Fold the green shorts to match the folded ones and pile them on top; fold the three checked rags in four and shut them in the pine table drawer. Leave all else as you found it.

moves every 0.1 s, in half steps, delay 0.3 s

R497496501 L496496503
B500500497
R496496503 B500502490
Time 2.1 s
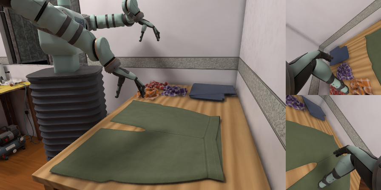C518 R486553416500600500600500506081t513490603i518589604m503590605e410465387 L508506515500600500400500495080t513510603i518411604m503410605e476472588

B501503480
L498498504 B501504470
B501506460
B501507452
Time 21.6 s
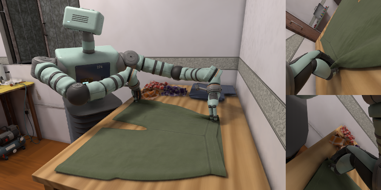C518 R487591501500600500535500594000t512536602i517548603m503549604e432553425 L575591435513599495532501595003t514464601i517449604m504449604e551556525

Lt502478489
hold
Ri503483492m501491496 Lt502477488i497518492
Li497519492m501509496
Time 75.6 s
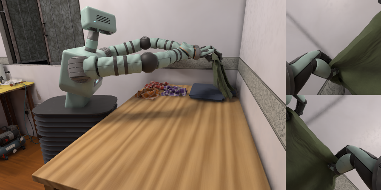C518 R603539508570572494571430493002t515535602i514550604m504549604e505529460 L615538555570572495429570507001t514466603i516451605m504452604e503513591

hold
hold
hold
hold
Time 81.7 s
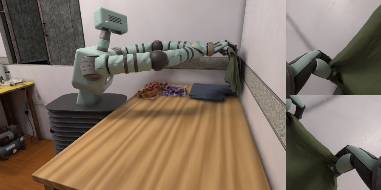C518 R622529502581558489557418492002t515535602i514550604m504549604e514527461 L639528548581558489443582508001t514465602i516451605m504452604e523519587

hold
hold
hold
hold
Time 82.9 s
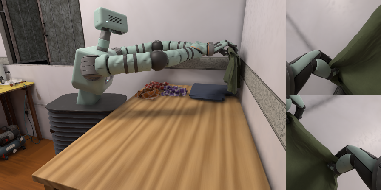C518 R622529502581558489557418492002t515535602i514550604m504549604e514527461 L639529548581558489443582508001t514465602i516451605m504452604e523519587

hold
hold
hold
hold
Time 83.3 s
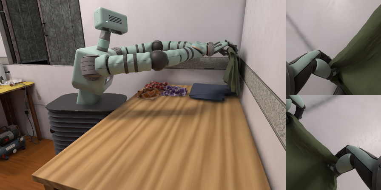C518 R622529502581558489557418492002t515535602i514550604m504549604e514527461 L639529548581558489443582508001t514465602i516451605m504452604e523519587

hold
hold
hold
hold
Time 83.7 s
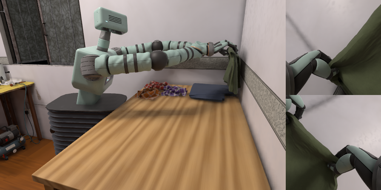C518 R622529502581558489557418492002t515535602i514550604m504549604e514527461 L639529548581558489443582508001t514465602i516451605m504452604e523519587

R497502496500500500500 L496502498
R499512493501500503500 L498512495501500503500
R500520491500500504500 L499520493500500504500
R500524491499502506500 L497524492502500505500
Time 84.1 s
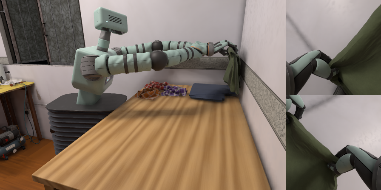C518 R622529502581558489557418492002t515535602i514550604m504549604e514527461 L639529548581558489443582508001t514465602i516451605m504452604e523519587

R498524495502502510500 L497524496502500510500
R495520497504500511500 L494522499501500512500
R491516500502500514500 L489516499502500514500
R488514501502500519500 L487514500502500519500
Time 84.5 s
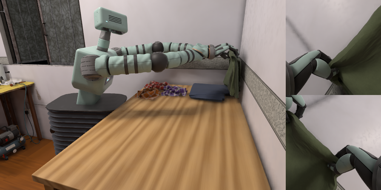C518 R623535501578561488561421491002t515535602i514550604m504549604e515529461 L640534547578561489440579509001t514465603i516451605m504452604e523521585

R484512501504500520500 L485512504503500521500
R483510503504500520500 L482510504503500521500
R482512504504500522500 L479510505504500520500
R482514504503500521500 L477514506504500520500
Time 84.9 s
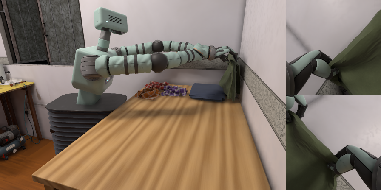C518 R622539501570571489570429490002t515535602i514550604m504549604e515529462 L639539547570571490430571510001t514466603i516451605m504452604e523519583

R482514504503500521500 L477516506503498521500t502474486
R483514503503500521500 L477518506503498521500
R480516504504500520500 L477520506503500521500i500520490
R479518505504500520500 L477520506503500521500
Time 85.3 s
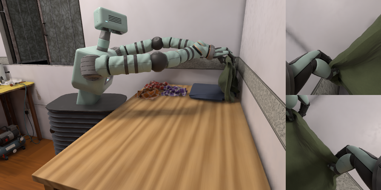C518 R619544502557581491581442488002t515535602i514550604m504549604e514528463 L636543548558581492420559512001t514466603i516451605m504452604e522513580

R480520504503500521500 L475520505503500521500
R479520503503500521500 L475520505503500521500m499509496
R478520504504500520500 L475522505504500520500
R479520505504500520500 L478522504504500520500
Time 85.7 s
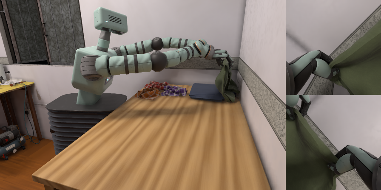C518 R615549504544590493589456487002t515535602i514550604m504549604e514528465 L632548550544590494411544513001t515466603i519452605m505452604e522514581

R480522504503500517500e498498517 L479520505503500517500
R480522504503500513500 L477522506503500513500
R480522504501500512500 L478522504502500510500
R480524504501500512500 L479522505501500512500
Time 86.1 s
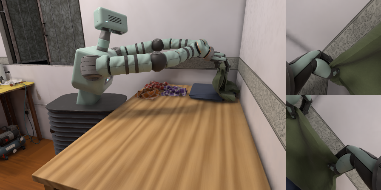C518 R611554505529595496595470486002t515535602i514550604m504549604e514529467 L629554551530595496406530514001t515466603i519452605m503453604e523516581

R480524504503500513500 L479524505501500512500
R480526504503500513500 L479526505502500510500
R483524503502500510500 L480524504502500510500
R486518502501500507500 L483518503502500510500
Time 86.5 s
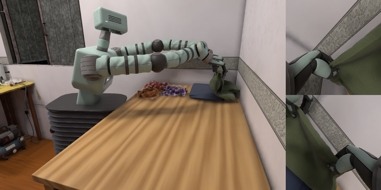C518 R608560506521598497597479486002t515535602i514550604m504549604e514530468 L625560552521598497403521514001t515466603i519452605m503453604e523518582

R487512500501500507500 L486512502501500507500
R489508499 L488508501500500504500
R492504498 L490502502
hold
